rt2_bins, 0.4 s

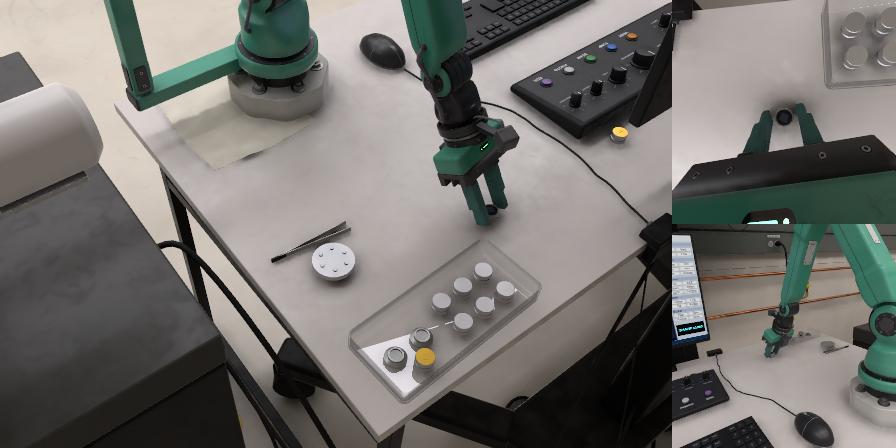R 429 90 19, 49 10 -87, 21 -98 0, 34. Camera 834 -490 781, -52 38 -77, 59 81 1

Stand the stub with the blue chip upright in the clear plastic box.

0 128 128 128 128 128 128 217
